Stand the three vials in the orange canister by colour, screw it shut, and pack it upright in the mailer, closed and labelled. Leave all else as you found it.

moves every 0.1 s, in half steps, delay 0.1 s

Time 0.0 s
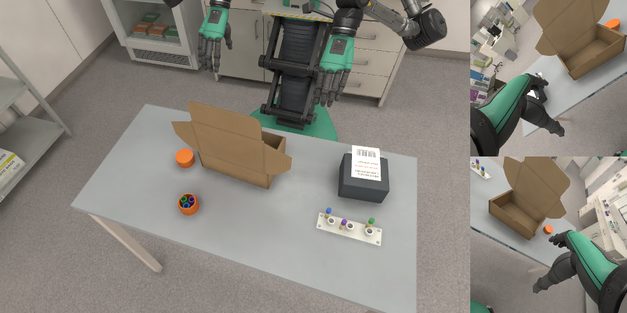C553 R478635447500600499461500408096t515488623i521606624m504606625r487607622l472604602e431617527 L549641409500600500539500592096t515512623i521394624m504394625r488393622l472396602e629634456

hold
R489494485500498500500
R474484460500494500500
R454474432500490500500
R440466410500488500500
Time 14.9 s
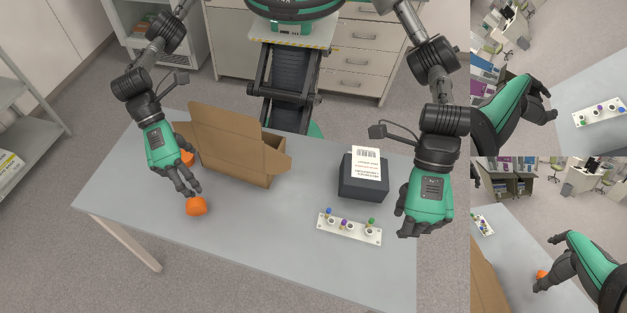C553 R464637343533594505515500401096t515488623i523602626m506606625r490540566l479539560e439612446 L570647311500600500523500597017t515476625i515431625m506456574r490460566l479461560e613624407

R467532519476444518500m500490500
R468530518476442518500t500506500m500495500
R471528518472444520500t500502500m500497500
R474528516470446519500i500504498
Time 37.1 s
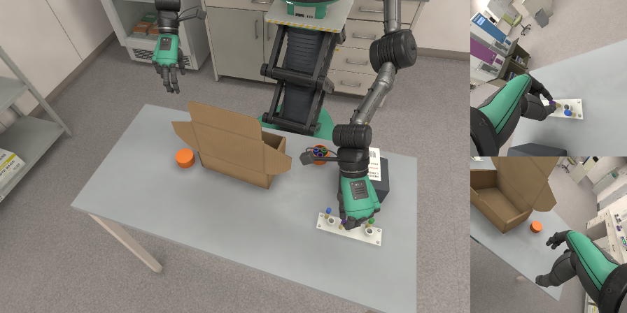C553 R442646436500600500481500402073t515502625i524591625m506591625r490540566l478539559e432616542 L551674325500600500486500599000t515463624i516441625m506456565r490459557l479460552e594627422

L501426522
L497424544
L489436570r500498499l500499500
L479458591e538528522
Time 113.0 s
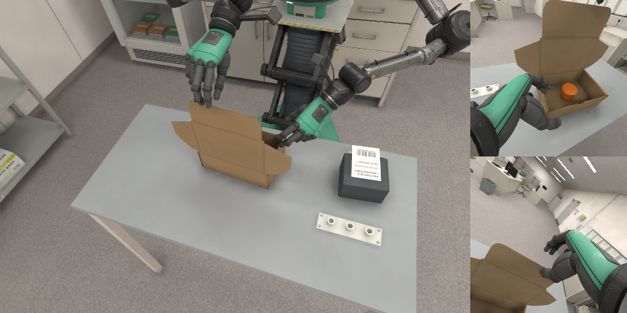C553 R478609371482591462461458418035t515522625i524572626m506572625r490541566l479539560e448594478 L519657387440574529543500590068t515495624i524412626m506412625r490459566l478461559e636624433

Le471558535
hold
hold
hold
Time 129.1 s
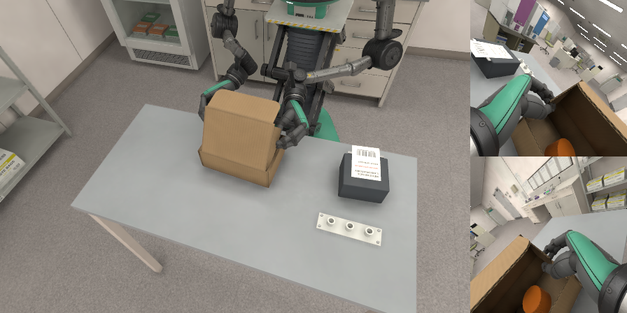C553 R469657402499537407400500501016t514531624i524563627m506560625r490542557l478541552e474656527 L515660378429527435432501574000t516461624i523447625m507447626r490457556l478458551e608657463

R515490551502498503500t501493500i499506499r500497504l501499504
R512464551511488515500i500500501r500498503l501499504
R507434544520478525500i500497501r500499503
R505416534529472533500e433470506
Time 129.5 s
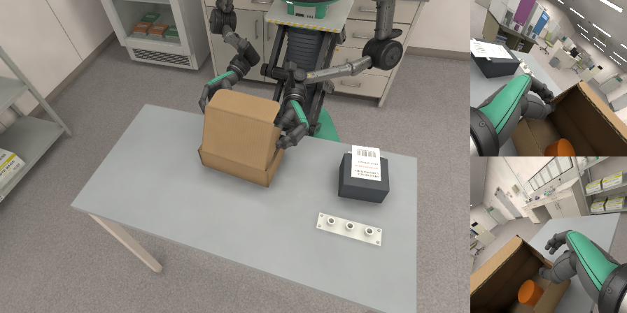C553 R472655411501540408400496498041t515519624i523576625m506574625r490539562l478539558e472655534 L515660378429527435433501574000t516461624i523447625m507447626r490457556l478458551e608656463

R507416527533470535500r500500502e430466489
R512424516534470537500r500500502l500500501e437464471
R515430504533468535500e448466456
R521438488531468537500r500501501e458470439 Lt499479492i498510496m498516491
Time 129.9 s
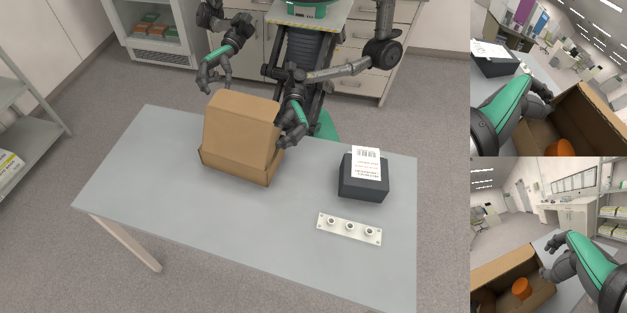C553 R474639418506559420406476475040t515519624i524575625m506574625r490539565l478539559e459649533 L515660378429527435433501574000t516461624i523447625m507447626r490457556l478458551e608657463

R526446474532468538500e469472423
R532456462532468538500e482470407
R538462450534468537500e492468397
R548472436533468535500e507464387
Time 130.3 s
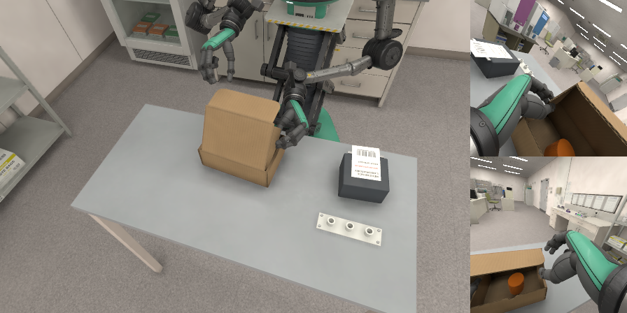C553 R479629414504577437422462449040t515519624i524575625m506574625r490540566l478539560e452643519 L515660378429527435433501574000t515461624i523447625m506447626r490457556l478458551e608656463

R555476426533468535500e519458383
R562484416530470535500e532454383
R564488412529472533500e541450389
R559494418524476527500e544454407
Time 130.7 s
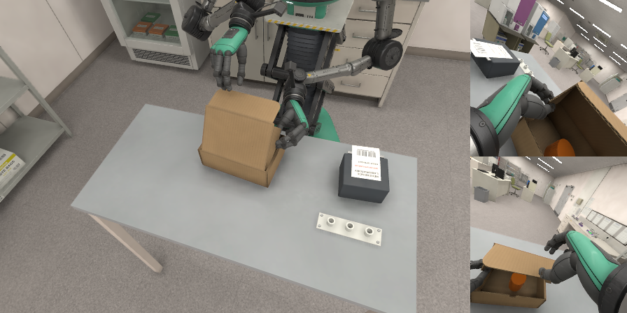C553 R489625401495590456446461426040t515519624i524575625m506574625r490540566l478539560e455635496 L515660378429526435433501574000t515461624i523447625m506447626r490457556l478458551e608656463

R548498433518482522500e540462432
R529500462508490511500e523478464
R511500485502496503500
hold
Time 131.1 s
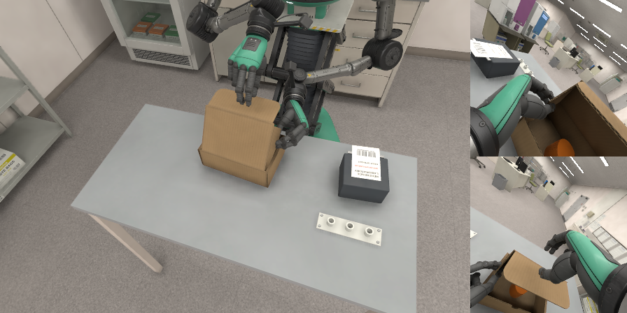C553 R499624388485593468462464414040t515519624i524575625m506574625r490540566l478539560e463627481 L515660378429526435433501574000t515461624i523447625m506448626r490457556l478458551e608656463

hold
hold
R497522502499502498500
R495542504499506498500
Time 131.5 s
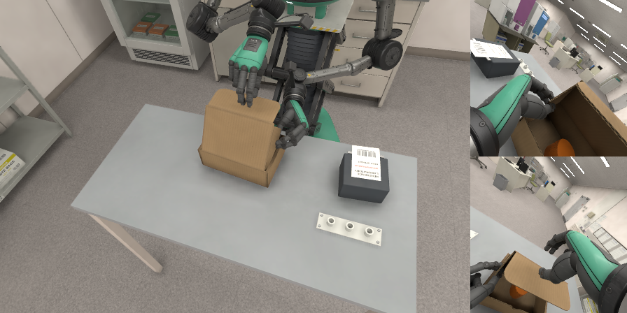C553 R499624388486594468463465414040t515519624i524575625m506574625r490540566l478539560e463627481 L515660378429526435433501574000t515461624i523447625m506448626r490457556l478458551e608656463

R495554504502506499500
R494552499502506499500
R493552490505502496500
R490550483509502496500
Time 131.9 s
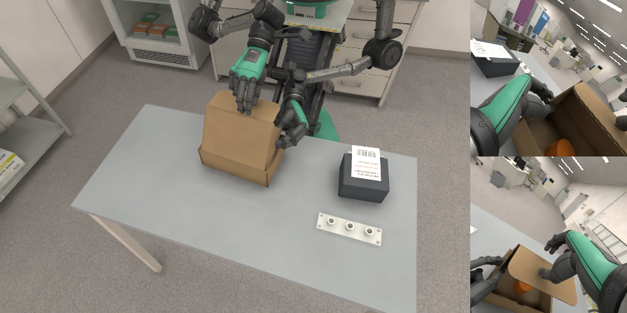C553 R498633388485594468459465416040t515519624i524575625m506574625r490540566l478539560e463630484 L515660378429527435433501574000t515461624i523447625m506448626r490457556l478458551e608656463

R489538481519500492500
R490528483529500486500t499500500
R493520483534500483500
R494520485537500483500
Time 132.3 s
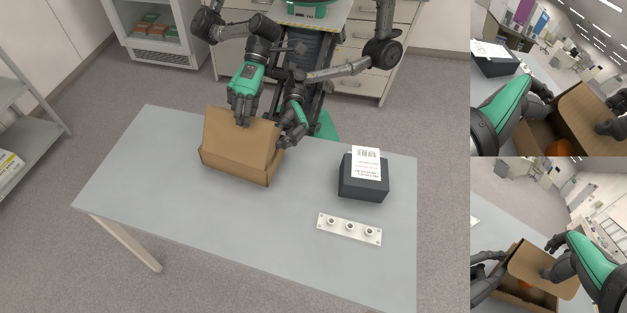C553 R497641385491598480457478412040t516520624i524575625m506574625r490540566l478539560e465630482 L515660378429527435433501574000t515461624i523447625m506447626r490457556l478458551e608656463

R492522486537500483500
R492522486534500483500
R493516490522500489500
R496508495509500496500m500499500
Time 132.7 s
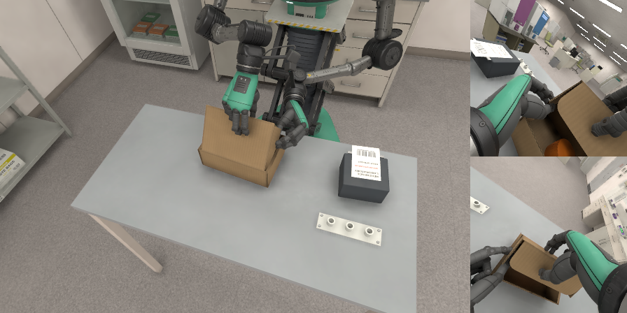C553 R496645384503600505456506410042t515517624i524575625m506574625r490540566l478539560e470625475 L515660378429527435433501574000t515461624i523447625m506448626r490457556l478458551e608656463

Rt501509499i500497500m500497500r500500499l501500499
R499504498t501510499r500501498l501500497
Rm500496499r500500497
Rr500500497 Lt500489496i499505498m500508496
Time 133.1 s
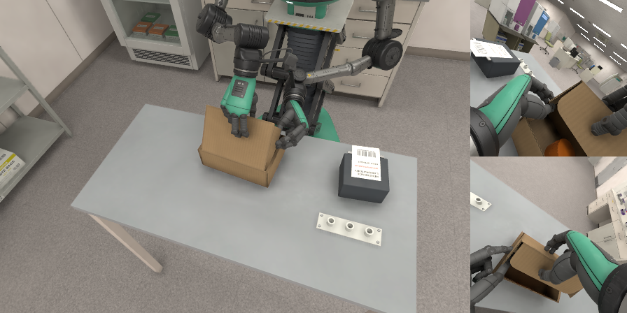C553 R496645383505599509457511411042t515517624i524574625m507574625r490540565l479539559e471624474 L515660378429527435433501574000t515461624i523447625m506448626r490457556l478458551e608656463

Rt501508499r500500497l500501498 Lt500501500i500501500m500501500
Li500499500m500499500
Rr500501498l500501498 Lt500501500i500498500m499498500
Rr500501498l500500498 L499504498t500501500i500498500m499498500
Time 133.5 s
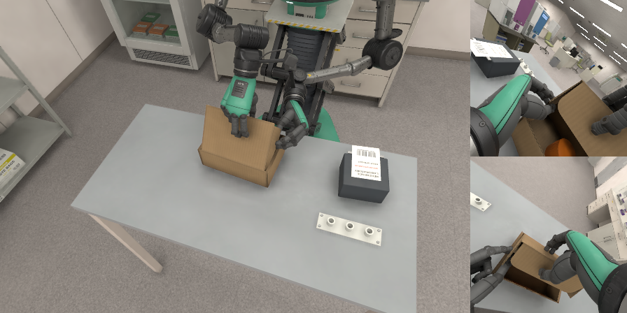C553 R496645383505599509456511411040t515518624i524573625m507574625r490540561l479540556e471624474 L515661378429527435433501574002t515463625i524446626m506447626r490457556l478458551e608656463

Rt501507499m500498500r500501498l500501498 Lt500502500i500497500m500497500
Rt501506499i500499500 Lt500508500i500491500m500490500r500501504l501502502
Rt500505500 Li500491500m501490499r500501503l501503503
Rt500504500i500500499m500499500l501499500 Lr500502507l500501504
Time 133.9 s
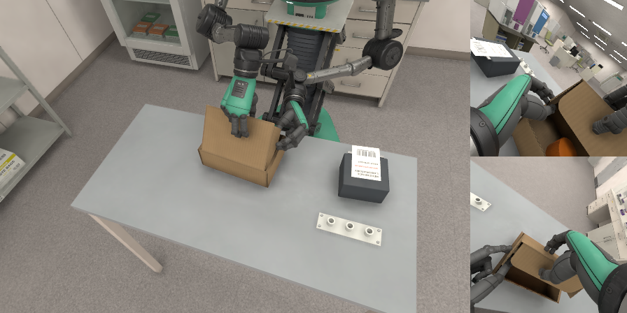C553 R496645383505599509456511411040t515518624i524573625m507574625r490541559l478541554e471624474 L515661378429528436433500574008t515466625i524442625m506442626r490457556l478459551e608656463

Rr500500501l501499501 Lr500501504l500501503
Rt500504499i500501500
Rt501506499i500500501r500500502l500500501 Lr500500502l500500502
Rt501509499i500498501m500497500r499500500 L502500499r500500502l500500502
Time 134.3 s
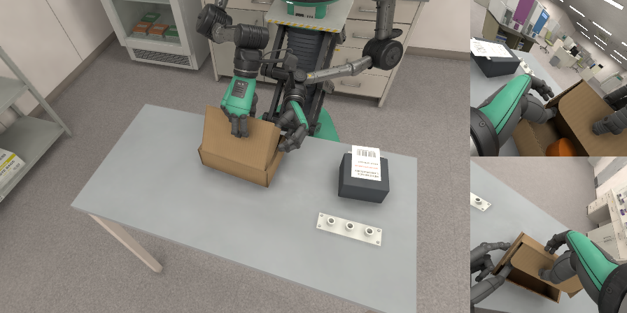C553 R496645383505599509456511411041t515517625i524574625m507574625r490541560l479540554e471624474 L515661378429528436433500574021t515471625i524435626m506435625r490459562l478461556e608656463

Ri500497500l500500499 L504498499498500501500
Rr500501499 L508498497r500500502l501500502
Rt501508499r500501498 L508498497498498501500r500500502
Rt500506499i499499499m499498499 L511498509l501500502
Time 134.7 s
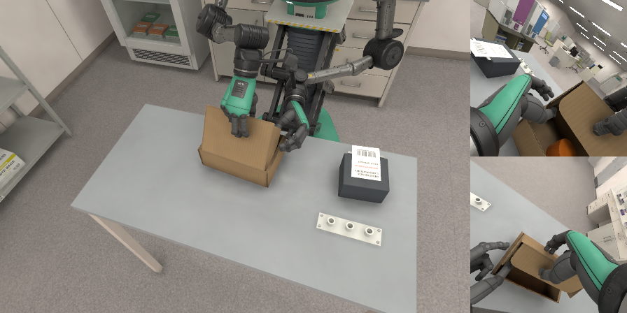C553 R496645383505599509456511411040t515518625i524573626m507574625r490541560l478540554e471624474 L515661378428527435433501574022t515471625i524435626m506435625r490459564l478461558e609656463

Rt500505500m499499500r500500499 L521498532e526500516
Rt500504500i499500500r500500501l500500501 L534498544l500500501e545496522
Rm500499500r500499502 L548492542
R500506503497500502500t501505499i500499500 L558486522
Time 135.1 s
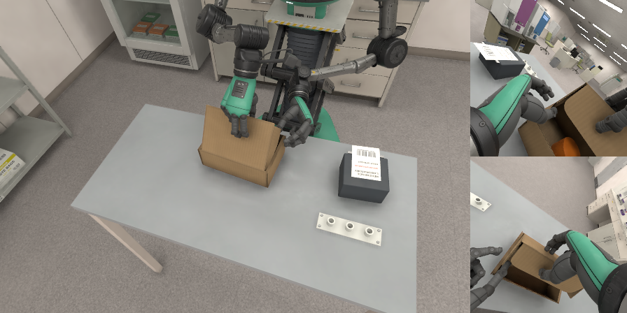C553 R496645383505599509457511411041t514518625i523573625m506574625r490542559l478540554e471624474 L520660383429527435432501574022t515471625i524435626m506435625r490459566l479461559e613656466

R501510509491500504500t501504499e484512516 L565482498
R506516515484500509500i501500500m500499500l501500501 L563480482
R508522519477500512500t500506499i500498500m500498500 L555480477
R509526523472500513500t500508499i500497500m500497500r500501499l501500500 L538488485
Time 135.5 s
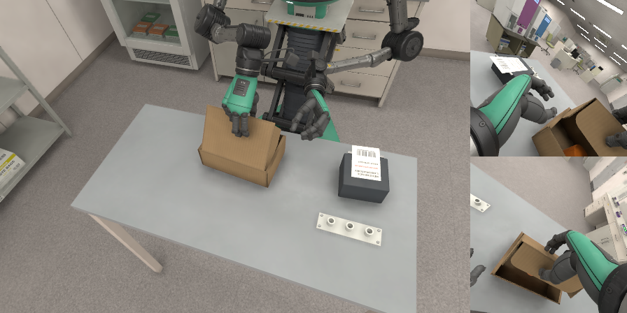C553 R496646384502600503456504410041t515518624i523574625m506574625r490541561l478540555e469626476 L532657384429527435432501574022t515471625i524435626m506435625r490459566l479461560e625653468

R509530523472500513500 L519494492
R509532523473500514500l500500499
R510532520473500514500 L499500498
R508534519472500513500r500500499l500500499
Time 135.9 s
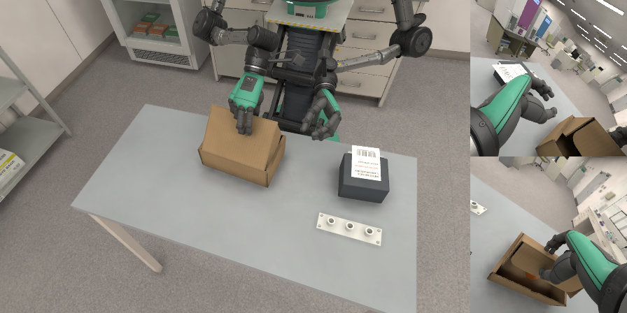C553 R498650388493599484457483411040t515519624i524573625m506574625r490542560l479540555e466633485 L537655382429526435433501574022t515471625i524435626m506435625r490459566l479461560e630651468

R507534517472500513500t500506499r500500498
R506534515475500513500t500505500i500499500m500498500
R504530512478500511500t500503500m500499500r499500500
R503522508486500508500r500500501
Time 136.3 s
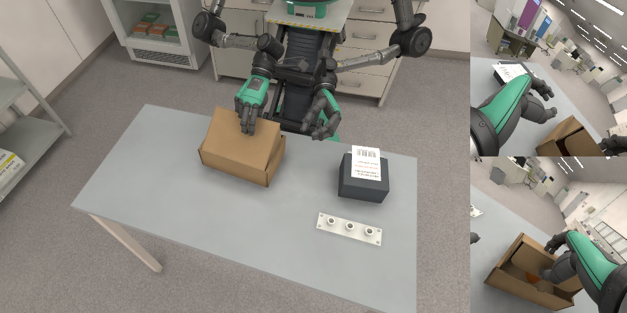C553 R499655391484593466459462417039t515519624i524573625m506574625r490542559l478540554e464639493 L537655382429526435432501574022t515471625i524435626m506435625r490459566l479461560e630651468

Rt500502500i500500499r500500502l501500501
Rm500499500r500499502l501500502
Rr500499503
Rt500507499i500498500m500498500r500500502
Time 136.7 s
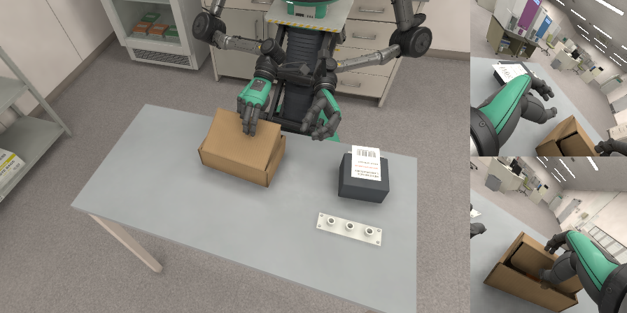C553 R500658391481590460461456419042t515517625i524574625m506574625r490541561l479540555e463640495 L537655382429526435432501574022t515471625i524435626m506435625r490459566l479461560e630651468

Rt500509499m500497500r500500499
Rl500500499
Rt500508499r500500498
Rt500507499 L500502497
Ri500497500r500501499l500500499
